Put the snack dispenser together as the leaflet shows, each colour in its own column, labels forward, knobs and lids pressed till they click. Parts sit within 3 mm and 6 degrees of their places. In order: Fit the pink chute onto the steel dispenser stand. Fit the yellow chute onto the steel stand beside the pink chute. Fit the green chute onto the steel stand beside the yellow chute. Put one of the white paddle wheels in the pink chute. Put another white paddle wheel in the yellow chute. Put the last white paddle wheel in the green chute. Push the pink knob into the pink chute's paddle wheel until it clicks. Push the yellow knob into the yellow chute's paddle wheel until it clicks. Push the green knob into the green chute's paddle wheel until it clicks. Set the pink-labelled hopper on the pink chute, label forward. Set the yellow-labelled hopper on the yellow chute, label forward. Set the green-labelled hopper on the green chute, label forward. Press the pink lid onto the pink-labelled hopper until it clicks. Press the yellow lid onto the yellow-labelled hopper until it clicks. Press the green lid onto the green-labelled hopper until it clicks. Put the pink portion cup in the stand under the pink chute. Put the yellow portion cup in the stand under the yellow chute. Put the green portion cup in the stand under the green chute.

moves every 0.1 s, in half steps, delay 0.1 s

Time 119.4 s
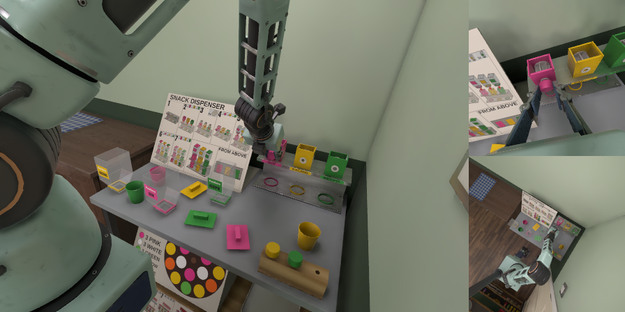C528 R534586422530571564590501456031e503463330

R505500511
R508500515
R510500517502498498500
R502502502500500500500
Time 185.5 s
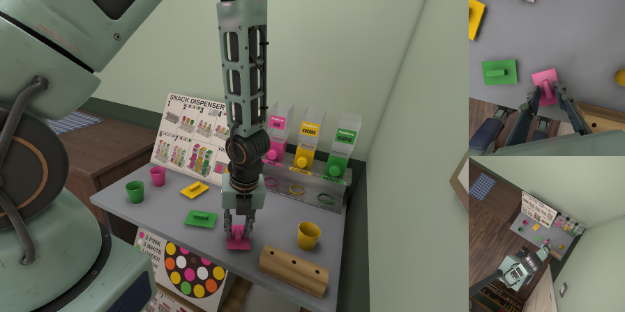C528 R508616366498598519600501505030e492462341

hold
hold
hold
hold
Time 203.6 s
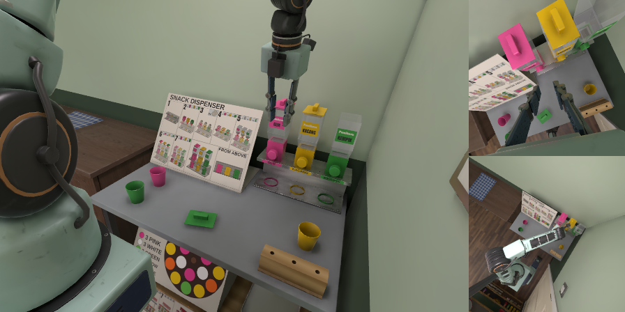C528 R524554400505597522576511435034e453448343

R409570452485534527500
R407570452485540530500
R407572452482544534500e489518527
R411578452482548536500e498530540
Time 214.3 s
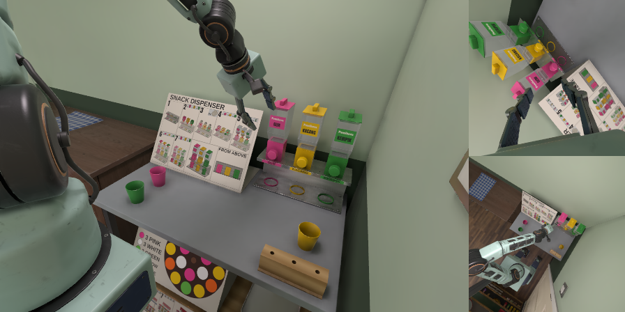C528 R510554413543576548446565446072e426447336

R399540505477466469500e504482464
R394538508477464467500e505488476
R388538508476460465500e462508494
R380540509476460463500
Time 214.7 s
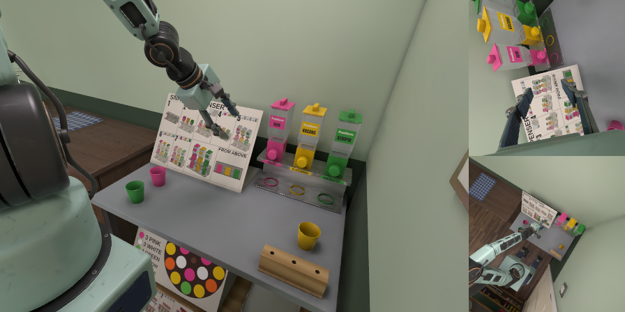C528 R487562414549573548481563425072e423445330

R380540511478462461500
R382538509478462461500
R382540509478462459500
R384544509478462459500
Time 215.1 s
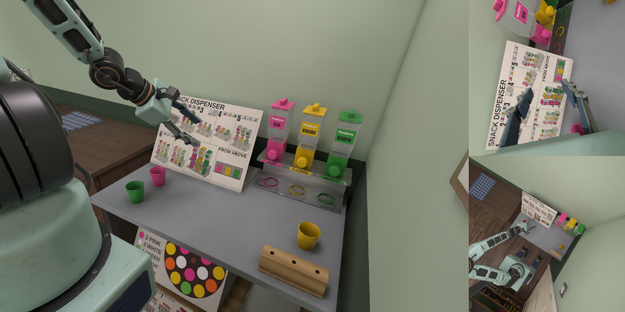C528 R464569415554566552517552416072e403454331

R384550511476462459500e416564499
R392560512476460459500
R400572513477460457500
R422584514480464462500
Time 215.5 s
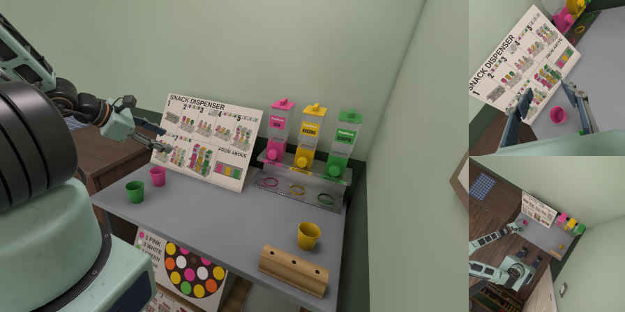C528 R440581417558557558555526420072e385470332

R446590514483468468500
R471576511487474476500e451586511
R489554507492484485500e467562504
R498528504496492496500
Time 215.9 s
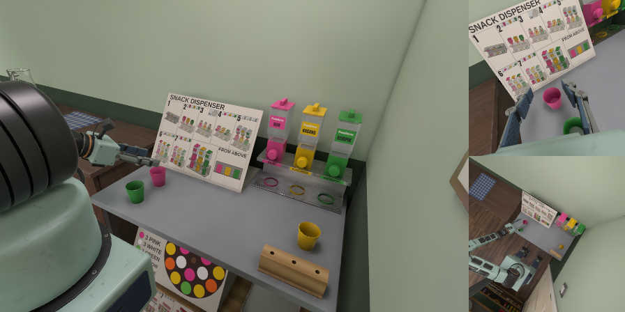C528 R430599419558550565574503432072e374489334

R500510502
hold
hold
R504514500500500500500
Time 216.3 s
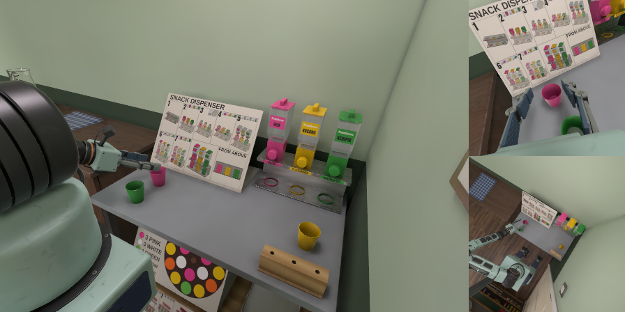C528 R430601420557550565575502434072e374490334

R510530503
R513548509
R517558512
R515546512
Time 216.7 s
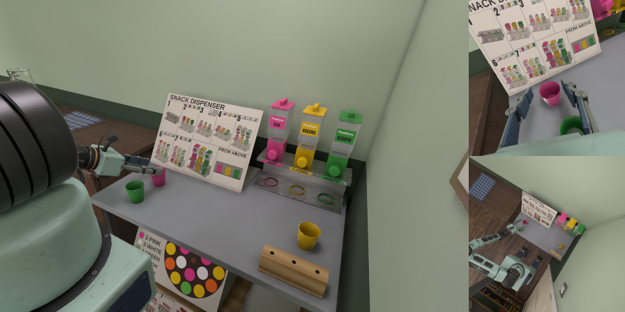C528 R433611421557550565575501433072e372499338

R507524507e493530505
R502508502e494514497
R500504500e498502498
hold
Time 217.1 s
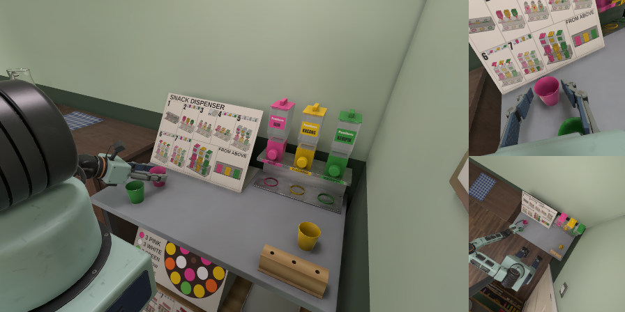C528 R433614422557550565575502434072e371503339

hold
R500500500500500500460
R500500500500500500460
R500500500500500500460
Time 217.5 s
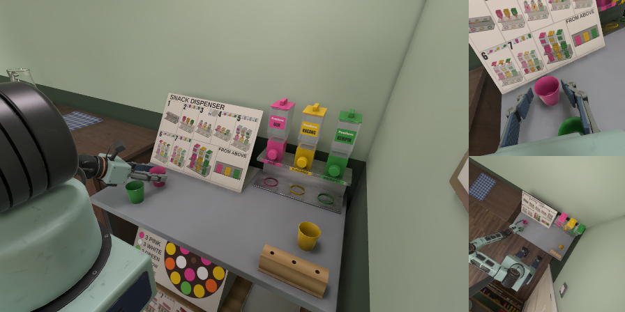C528 R433614422557550565575502434065e371503339

R500500500500500500460
R500500500500500500490
R500500500500500500490
R502496500500500500490
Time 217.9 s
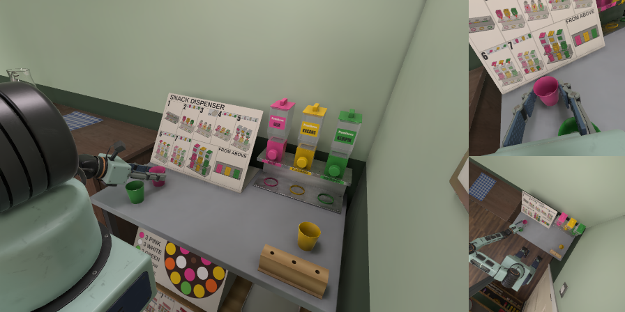C528 R433614422557550565575502434053e371503339

R502472500
R504446498500498500500
R521420494500496500500
R545410491502494500500
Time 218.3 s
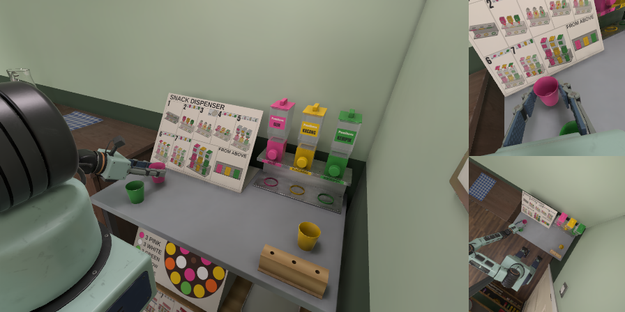C528 R434606422556551566576502435053e373493337

R576428484502492500500
R601458477500492498500
R617490475500492498500
R622508473500492500500
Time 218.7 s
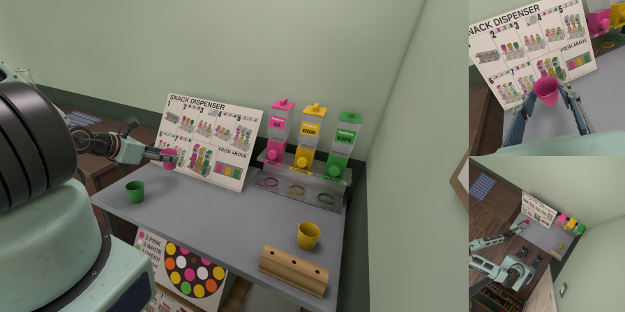C528 R452593418552550569579502439053e383483343

R622518471500490500500
R622518469498490500500
R622520469498490502500
R622518471500492502500
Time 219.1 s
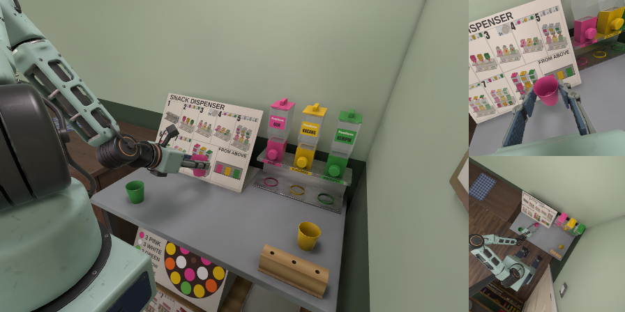C528 R479596412548550573583502444053e403488365

R622518471500492500500e608556578
R623518475498490500500e611562567
R622522489498490500500e613560555
R622524507500492500500e614556541
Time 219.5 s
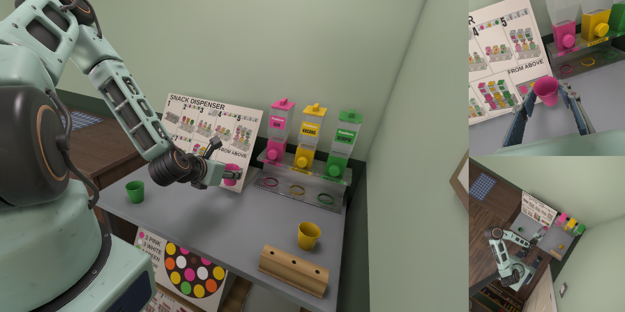C528 R510601408542550576587502451053e428500380

R610528538500492500500e600550525
R597530565500494500500e579540515
R577526585498496500500e549526507
R556518591e530518503
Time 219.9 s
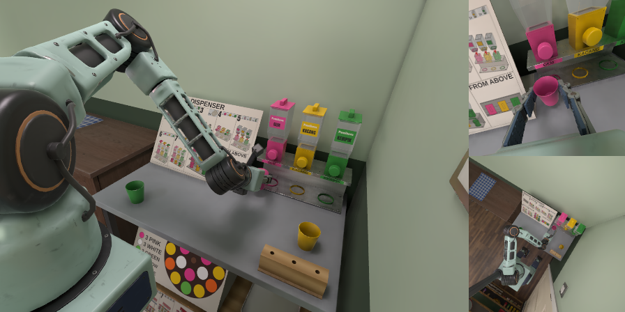C528 R531607420537550578590503456053e446510384

R536512574
R522504553
R509500529
hold
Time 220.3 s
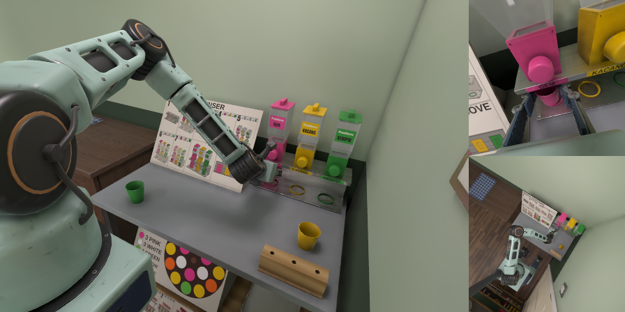C528 R537609432538550578589502455053e450511384

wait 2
R500500500
hold
R502500500
R504502498
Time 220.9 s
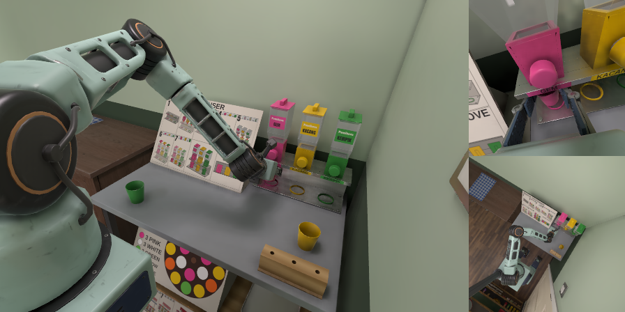C528 R537609432538550578589502455053e449511384

R506504497
R507504495502500498500
R505504494
R505504494
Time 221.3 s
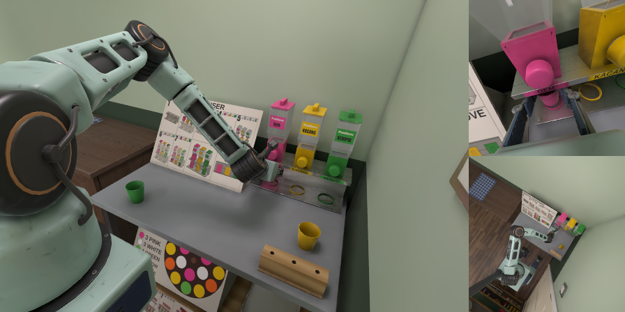C528 R538609431538549578589502455053e451512384

R504506496
R504508498
R502508500
R500508500
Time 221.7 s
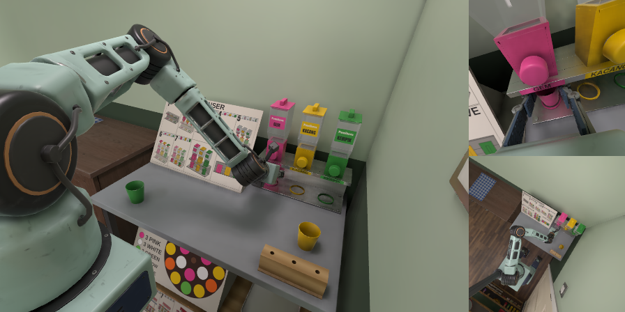C528 R539611431538549578589502455053e452514385

R500508500
R500508500
R500506500
R498506500
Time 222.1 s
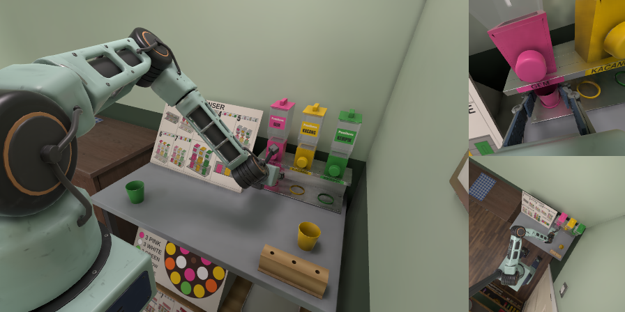C528 R539612431538549578589502455053e452515385

hold
hold
R500500500500500500500
hold
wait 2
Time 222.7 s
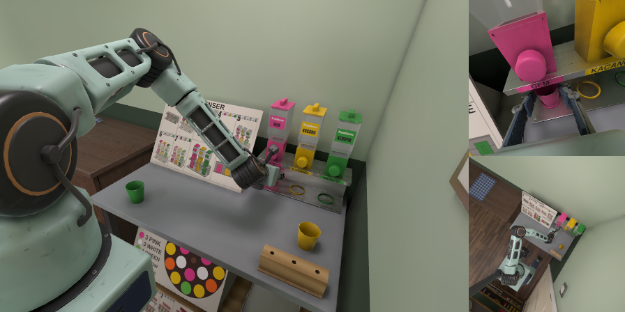C528 R539612431538549578589502455053e452515385

R500500500500500500516
hold
hold
hold
hold
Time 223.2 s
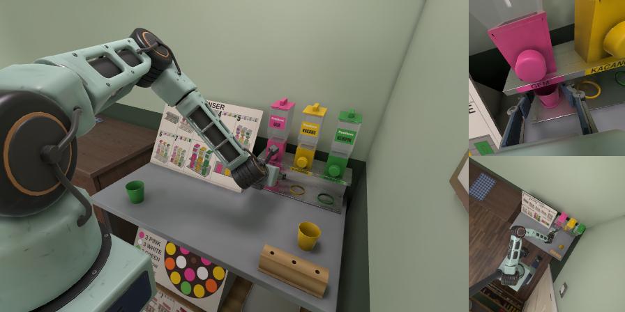C528 R539612431538549578589502455069e452515385

hold
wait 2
R488498477498500500503
R475492451
R464482424504506500500e476488499
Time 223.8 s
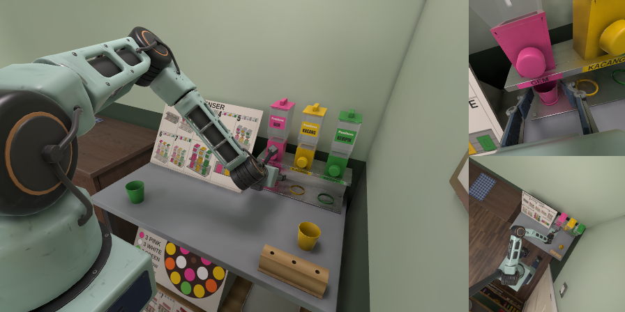C528 R536611426538550578589502455072e451513385

R464476406508518499500e462486500
R478472389515534496500e462490500
R499468381519548494500e468492498
R518468377517558494500e472484497
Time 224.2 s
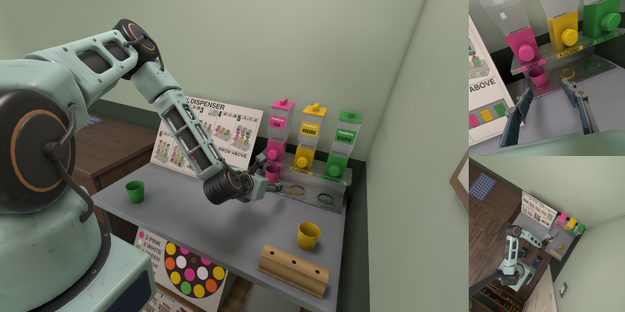C528 R532606403557542571577505436072e443511384

R528468376511562495500e477474493
R530470375506564497500
R532472375500566498500
R535486385494564501500
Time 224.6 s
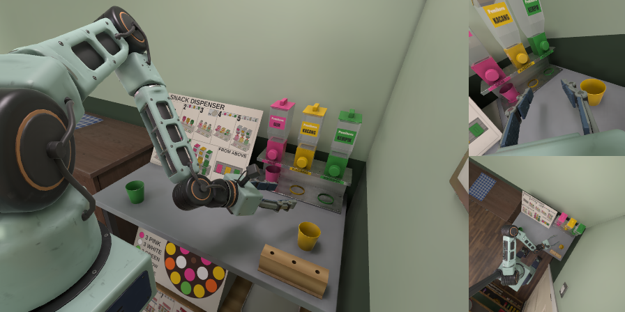C528 R538599376584537540540507409072e439503382

R535504403491558505500
R533522437491546505500
R525530471494530503500
R513522489496516502500
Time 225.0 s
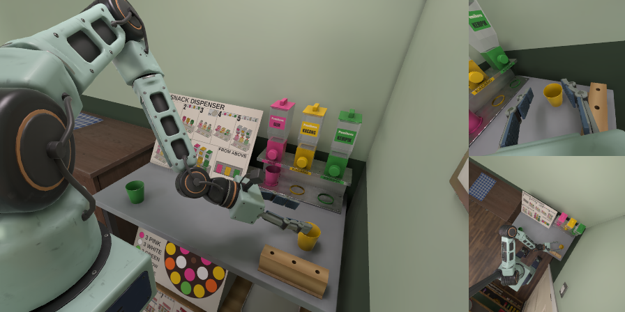C528 R545603362591541509509502400072e440501382

R504508496
hold
hold
R506512501500500502500
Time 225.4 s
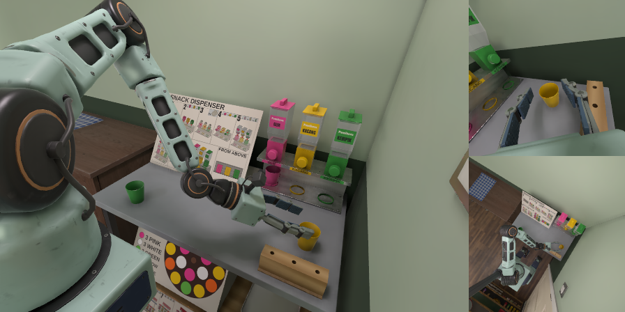C528 R545604362591542506506501400072e440502382

R514526502
R522542500
R524548501
R520538500
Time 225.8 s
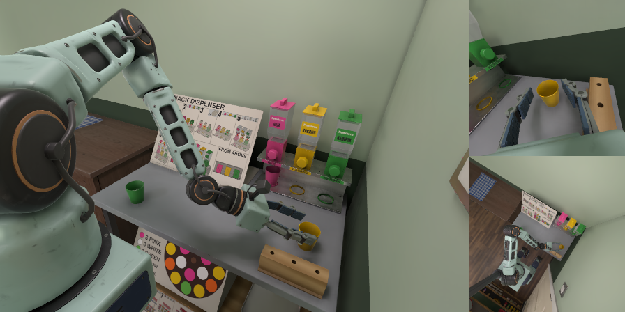C528 R549612362591542506506501400072e444510384

R512522501
R504508500
R500502500
hold
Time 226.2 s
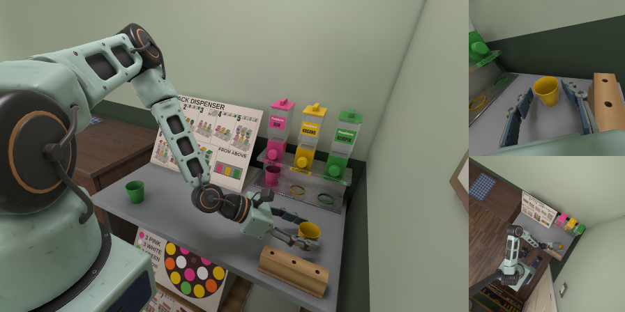C528 R551615362590542506506501400072e446513385

hold
R500500500502500502460
R500500500500500500460
R500500500500500500460
R500500500500500500460
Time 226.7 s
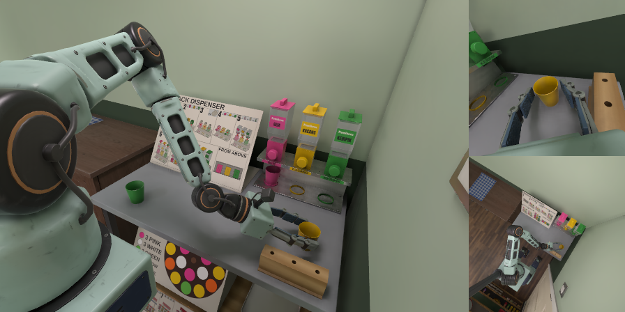C528 R551615362590542506506501400055e447512384

R500500500500500500490
R500500500500500500490
R500496502500498500490
R500476502500496500500
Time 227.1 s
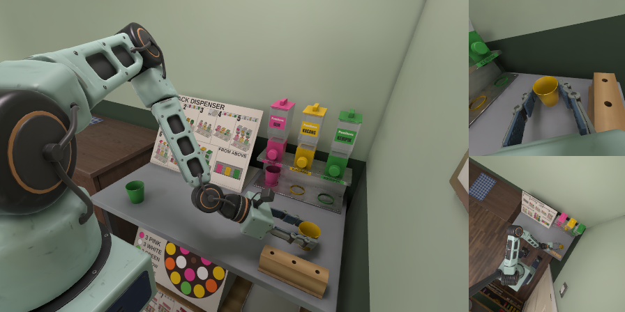C528 R551614362590543507507501400053e447512384

R501454506500488500500
R503448527500470500500
R504458553500452500500
R501484581502440500500
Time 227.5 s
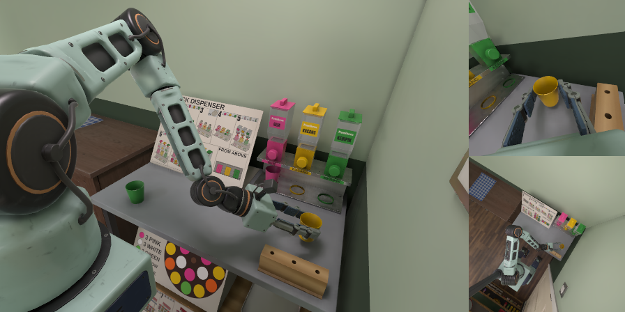C528 R551606366588543520522501402053e450504383

R501506599502434498500e546540505
R502520607502432498500e550560505
R502522609502432500500e554558502
R508520612500432500500e561552497
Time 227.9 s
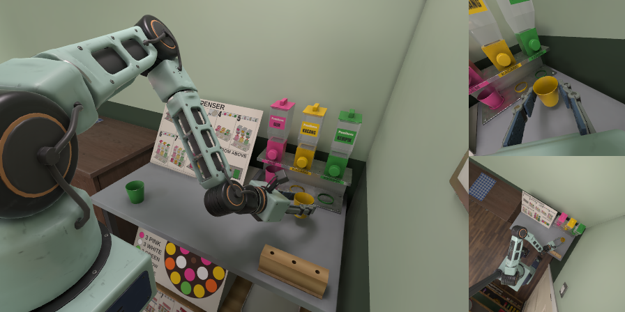C528 R552607390565541563569502427053e461513384

R518516613500438500500e559552492
R530514608500456500500e547542491
R536514594500474500500e531526493
R532508574
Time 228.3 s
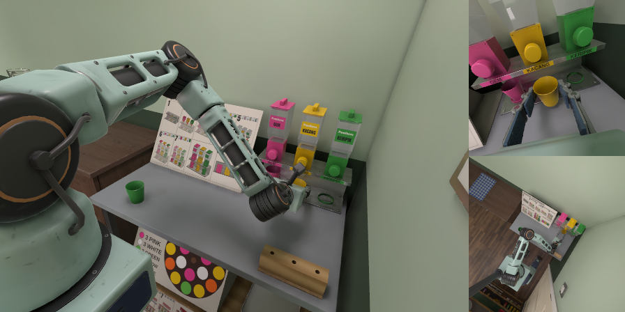C528 R558610413541541582589502454053e471522382

R525506549500498500500
R513502528
hold
R500500502
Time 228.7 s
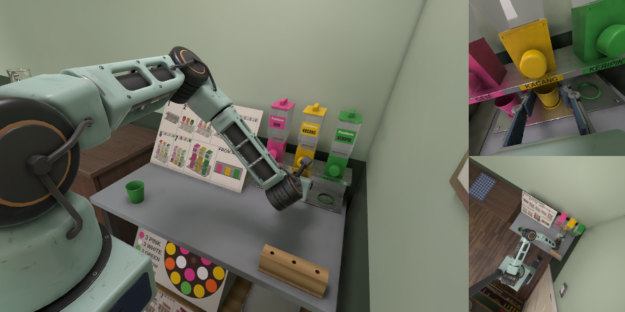C528 R561610420540541582589503455053e472522382

hold
hold
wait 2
R502502500502500500500
R502506500
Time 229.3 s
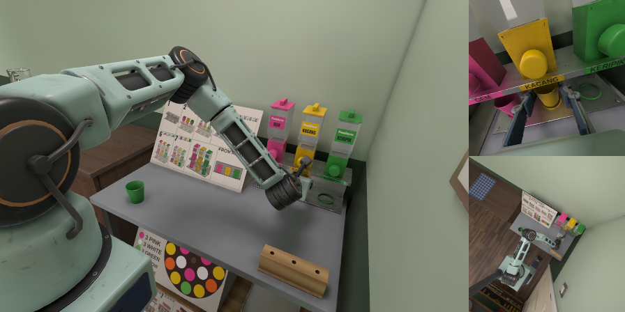C528 R561610420540541582589502455053e472522382

R500510500
R500510500
R500510498
R500508498
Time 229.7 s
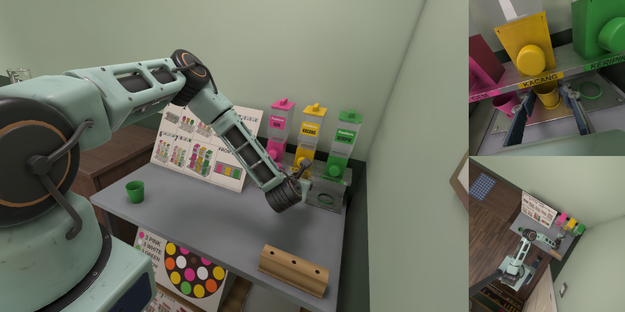C528 R561612420540540583589503455053e473524381

R500506500
hold
R500500500500500500500
hold
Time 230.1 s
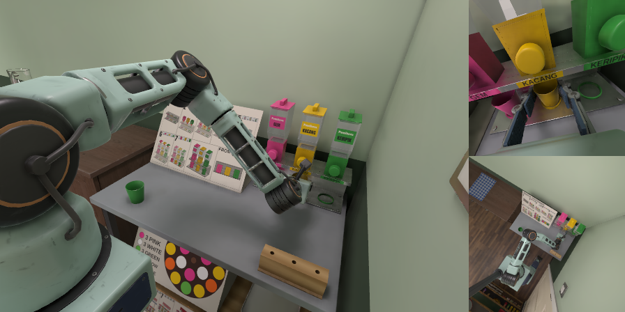C528 R561612420540539583589503455053e473524381

hold
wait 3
R500500498500500500515
hold
hold
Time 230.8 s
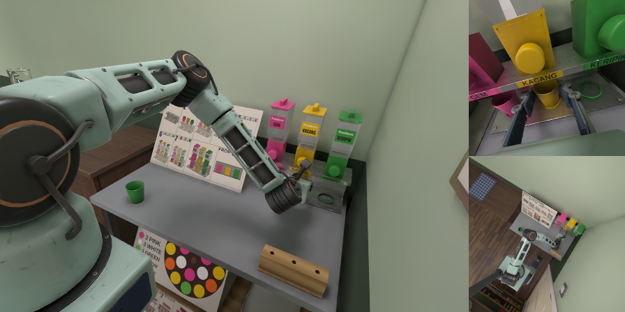C528 R561612420540539583589503455064e473524381

hold
hold
hold
R488496479500500500504
R473490453498502500500
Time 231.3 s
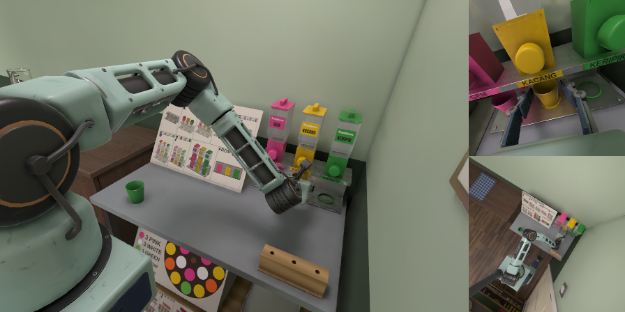C528 R560612418540540582589503455069e473524382

R453484430496502504500e481476504
R436480425493502509500e469468507
R412480438488498515500
R392480460488492519500
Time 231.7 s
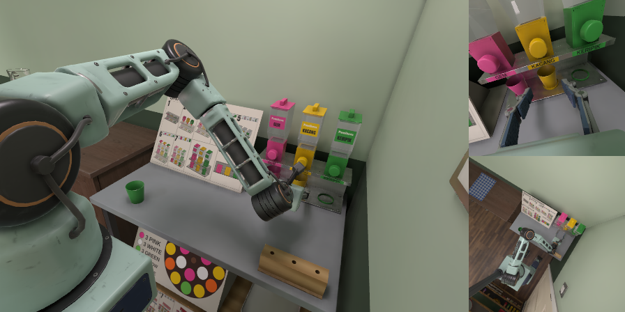C528 R547608403539547580589505454073e466516383

R376486476487484523500e447446502
R373486488489478523500e448456500
R372486496492470519500e452466501
R371486498492464515500e456474499
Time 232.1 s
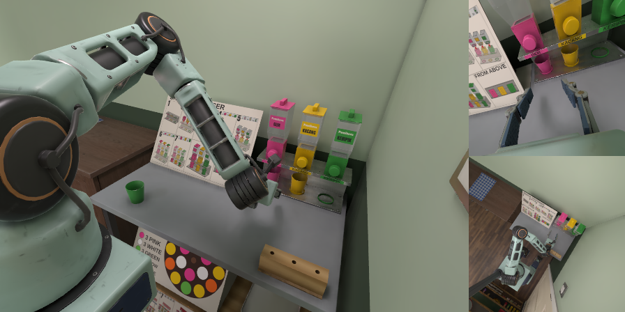C528 R520605399519558579593515466073e455506383

R371488498494460513500e464482498
R371488498497456512500e462490500
R371486498499450508500e464500500
R371486498501446506500e476488497
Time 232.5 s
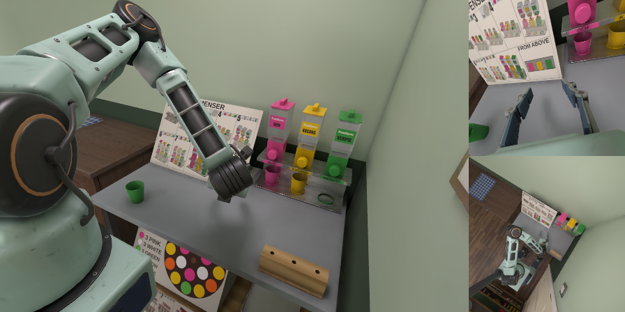C528 R493602398490561579598521496073e446503383

R369488498504444502500e504460486
R370486496508440501500e516448484
R376484496512436499500e505462489
R378488497514434498500e501468490
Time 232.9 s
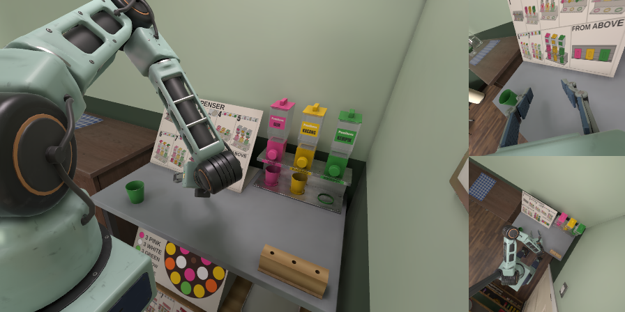C528 R465599397458557571590520538073e445495380

R382494497517434494500e485484494
R392498498519434494500e472500499
R401508501519438494500e480502500
R417516503519446494500e488506501
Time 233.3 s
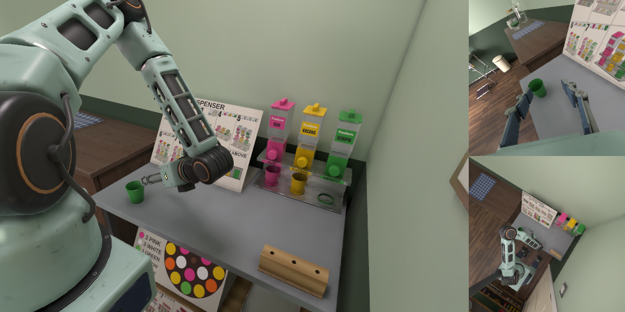C528 R442599396431551551563508577073e441493379

R439522503515460496500e487520505
R459526504510472497500e485528508
R482516502506486499500
R496504502502496500500
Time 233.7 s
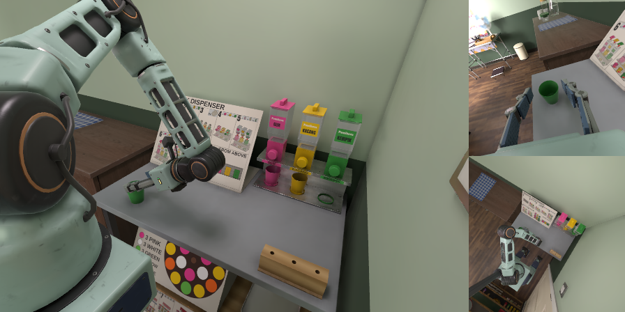C528 R432603397422549539545500589073e439497380

hold
hold
R496510504
R489522509
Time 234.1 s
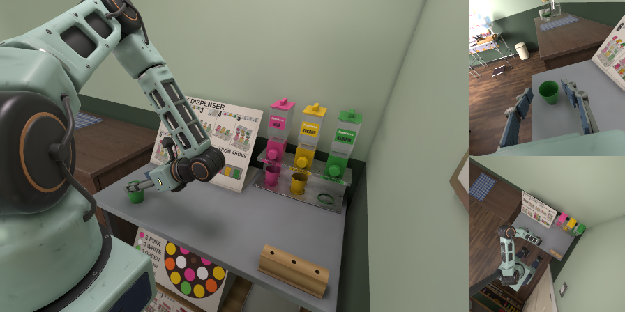C528 R432604397422549539545500590073e439497380

R481538512502500502500
R478544514
R485534510500500500500
R491518505e490516503
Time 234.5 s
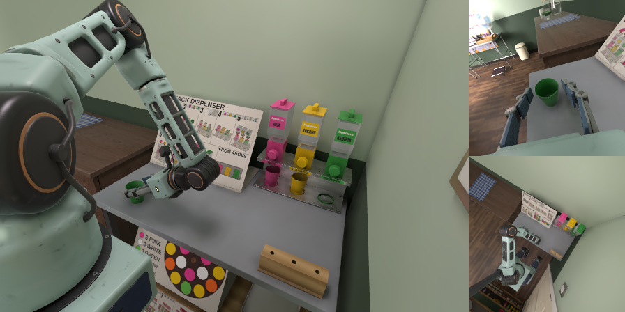C528 R428612400421547539544500590073e439504382

R496508502
hold
hold
R500500498500500500460
R500500500500500500460
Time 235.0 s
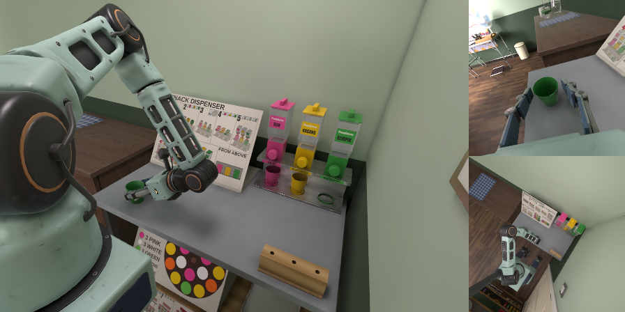C528 R427613400421548539544500590070e438505382

R500500500500500500460
R500500500500500500460
R500500500500500500490
R500500500500500500490
